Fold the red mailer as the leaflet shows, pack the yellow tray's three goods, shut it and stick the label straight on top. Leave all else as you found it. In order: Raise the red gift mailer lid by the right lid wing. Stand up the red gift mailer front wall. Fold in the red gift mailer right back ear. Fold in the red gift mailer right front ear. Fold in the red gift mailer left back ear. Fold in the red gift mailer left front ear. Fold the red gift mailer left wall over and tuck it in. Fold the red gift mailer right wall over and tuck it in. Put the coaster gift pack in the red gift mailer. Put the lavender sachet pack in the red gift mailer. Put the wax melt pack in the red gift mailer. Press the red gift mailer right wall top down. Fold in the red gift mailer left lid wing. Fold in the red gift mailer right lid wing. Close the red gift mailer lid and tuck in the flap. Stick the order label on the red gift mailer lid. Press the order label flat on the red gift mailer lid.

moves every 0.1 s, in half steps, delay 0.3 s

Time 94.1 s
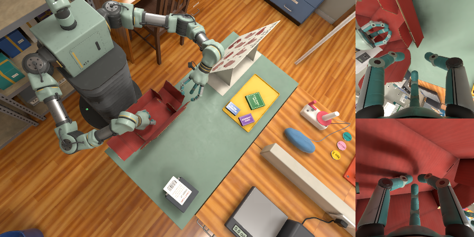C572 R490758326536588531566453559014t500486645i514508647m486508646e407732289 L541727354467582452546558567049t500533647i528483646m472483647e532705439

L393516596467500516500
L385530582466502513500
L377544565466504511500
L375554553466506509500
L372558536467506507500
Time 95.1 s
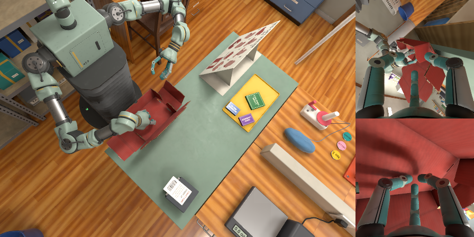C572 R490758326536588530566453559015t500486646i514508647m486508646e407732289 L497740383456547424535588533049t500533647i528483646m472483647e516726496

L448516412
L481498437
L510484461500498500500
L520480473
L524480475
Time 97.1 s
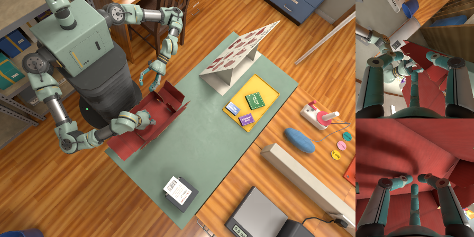C572 R490758326536588531566453559015t500486645i514508647m486508646e407732289 L490745373454545424534588532058t500537647i532481647m468482647e519734486

L615494555520510503500
L617496499516512500500
L611500445512514500500
L603502404508516497500
L592502392507514495500
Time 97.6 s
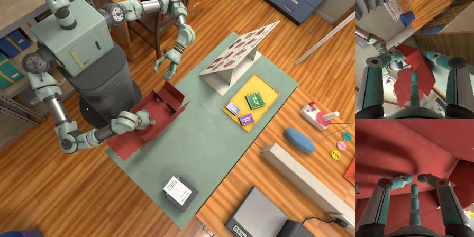C572 R490758326536588530566453559015t500486645i514508647m486508646e407732289 L512745389449553432533585541060t500538647i533481647m467481647e518725493

L562500418507510495500
L533500452
hold
L501498496500500498500
L496498497
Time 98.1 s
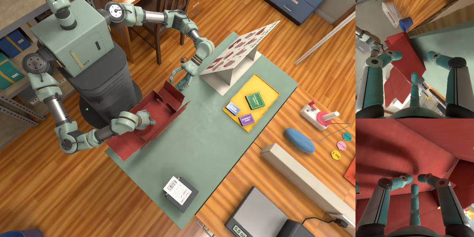C572 R490758326536588531566453559014t500486645i514508647m486508646e407732289 L528746373444556439538583542060t500538647i533481647m467481647e527730470

hold
hold
hold
L484492486
L472486472502500498500t500503500i502499500m497498500
L463478460505500495500
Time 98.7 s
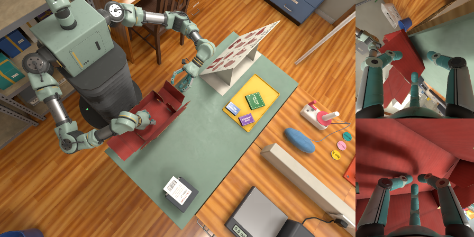C572 R490758326536588531566453559015t500486645i514508647m486508646e407732289 L529746372444557440539582542060t500538647i533481647m467481647e528729467

L463472460509500491500t500503500i503498500m497498500
Rt500480507 L463468462512500490500t500503500i503498500m497498500
L463468462512500490500t500504500i504498500m496498500
L465474463512500488500t500504500i504498500m495497500
L465482463514500486500t500503500m495497500
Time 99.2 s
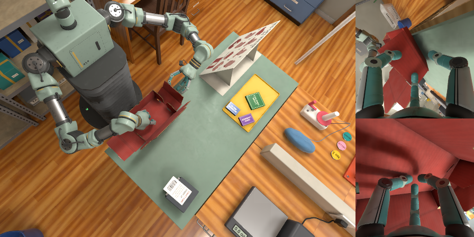C572 R490758326536588531566453559015t500486645i514508647m486508646e407732289 L524743366446561442541580544066t500541647i535480647m465480647e529728462

L465488465514500486500t500504500i504498500m495497500
L465490465516500486500t500504500m495497500
L467494465516500486500t500504500i504498500m494496500
L468498467516500484500t500504500i504498500m494496500
L470502469517500482500t500504500i504497500m493496500
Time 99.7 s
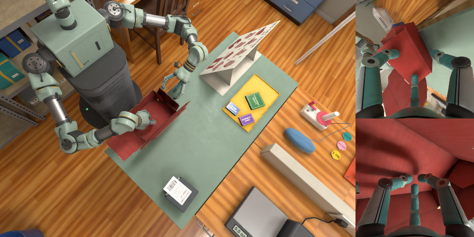C572 R490758326536588531566453559015t500486646i514508647m486508646e407732289 L518739360451569447547572551076t500546647i540477647m459477646e531724454

L473506474519500482500t500504500i504498500m494496500
Rt500481506 L475508474519500482500t500504500i504497500m494496500
L477510478521500481500t500504500i504498500m495497500
L481514481521500479500t500505500i504498500m495497500
L486514488523500479500t500503500i504498500m499500500
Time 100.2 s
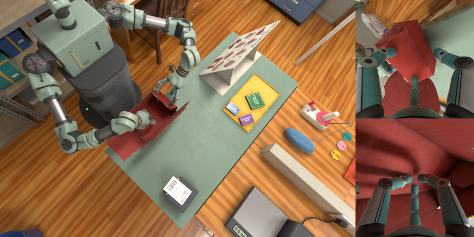C572 R490758326536588531566453559015t500486646i514508647m486508646e407732289 L512740354460580456554560559091t500552647i545474647m451472646e532719445

L491512493516500484500m502502500
Li504500500m503502500
Lm504503500
L498504500502500498500
hold
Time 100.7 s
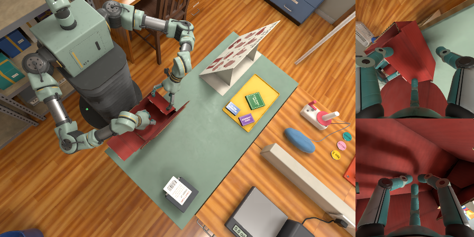C572 R490758326536588531566453559015t500486645i514508647m486508646e407732289 L509742351471590468561543566102t500558647i549470646m447469646e532712435

Li502502501m503502501
Li501502501m503503501
L499510504507500493500
L503522508518500484500i500502500
L505528509523500479500i500503500
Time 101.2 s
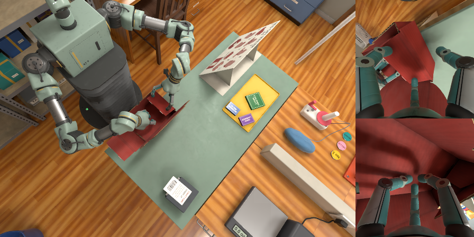C572 R490758326536588531566453559014t500486645i514508647m486508646e407732289 L509743350472591470562541567101t500558647i551470647m449470646e532712434

L505524507
Li499507501m503506501
Li498509501m503508501
Lm503508500
Li497511501m503509500
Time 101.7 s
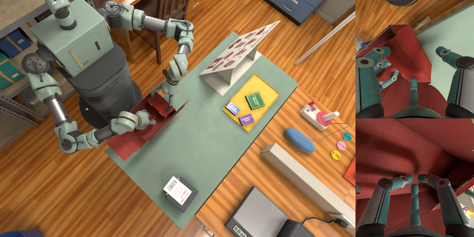C572 R490758326536588531566453559014t500486645i514508647m486508646e407732289 L510744351480596478565530570104t500558647i552466646m450467646e531708431

Li497512501m503510500
Rt500480507 Li496513501m503511501
Lm502511501
Li495513501
Lm503510501
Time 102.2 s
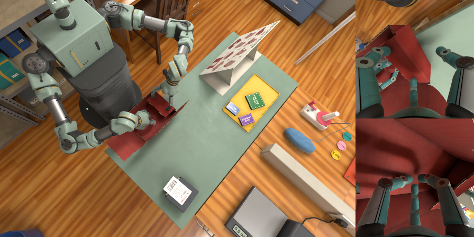C572 R490758326536588531566453559014t500486645i514508647m486508646e407732289 L510744351480596478565529570103t500558647i553467646m450468646e531708431

Li495510500
L501510504
Li494509500
Li494508500
Li494508500m503506500
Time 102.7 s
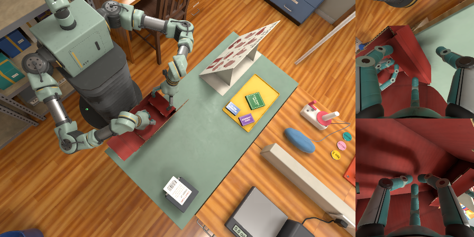C572 R490758326536588531566453559014t500486646i514508647m486508646e407732289 L510745351481596478565529571100t500558647i552472647m450473647e531708431

Rt500479506
Li493507500m504505500
L496500497
L489492490
L482484481m504504500
L477478476i494504500
